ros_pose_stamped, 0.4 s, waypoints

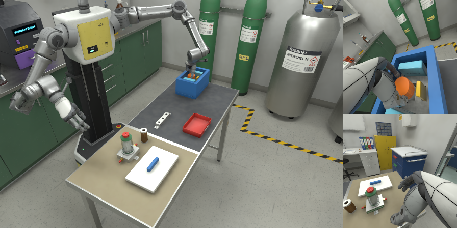R 523 -400 231, 26 46 -85, 87 -50 0, 74, tips 11 6 134, 25 96 136, 7 97 135, -11 44 71. L 500 489 111, -1 -1 -100, 74 -68 0, 31, tips 13 -16 133, 18 -79 135, 7 -48 68, -11 -46 60. Base. Camera 1392 -816 937, -51 62 -60, 77 64 0
right_pose: {position: {x: 0.5231, y: -0.4002, z: 0.2309}, orientation: {x: -0.832, y: -0.482, z: -0.238, w: 0.137}}
right_gripper: {position: 0.0745}
right_thumb: {thumb_x: 0.0112, thumb_y: 0.0057, thumb_z: 0.1340}
right_index: {index_x: 0.0254, index_y: 0.0961, index_z: 0.1355}
right_middle: {middle_x: 0.0072, middle_y: 0.0966, middle_z: 0.1350}
right_ring: {ring_x: -0.0111, ring_y: 0.0435, ring_z: 0.0715}
left_pose: {position: {x: 0.5000, y: 0.4892, z: 0.1113}, orientation: {x: 0.915, y: 0.402, z: -0.004, w: 0.001}}
left_gripper: {position: 0.0311}
left_thumb: {thumb_x: 0.0130, thumb_y: -0.0165, thumb_z: 0.1335}
left_index: {index_x: 0.0179, index_y: -0.0791, index_z: 0.1355}
left_middle: {middle_x: 0.0070, middle_y: -0.0485, middle_z: 0.0679}
left_ring: {ring_x: -0.0109, ring_y: -0.0464, ring_z: 0.0600}
base: {forward: 0.0000, left: 0.0000, turn_left: 0.000}

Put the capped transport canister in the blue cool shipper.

right_pose: {position: {x: 0.5229, y: -0.4003, z: 0.2309}, orientation: {x: -0.832, y: -0.482, z: -0.238, w: 0.137}}
right_thumb: {thumb_x: 0.0115, thumb_y: 0.0057, thumb_z: 0.1341}
right_index: {index_x: 0.0254, index_y: 0.0962, index_z: 0.1355}
right_ring: {ring_x: -0.0111, ring_y: 0.0435, ring_z: 0.0707}
left_pose: {position: {x: 0.4999, y: 0.4890, z: 0.1012}, orientation: {x: 0.915, y: 0.402, z: -0.004, w: 0.001}}
left_gripper: {position: 0.0157}
left_thumb: {thumb_x: 0.0160, thumb_y: -0.0495, thumb_z: 0.1255}
left_index: {index_x: 0.0210, index_y: -0.0452, index_z: 0.1240}
left_middle: {middle_x: 0.0070, middle_y: -0.0485, middle_z: 0.0678}
left_ring: {ring_x: -0.0109, ring_y: -0.0465, ring_z: 0.0599}
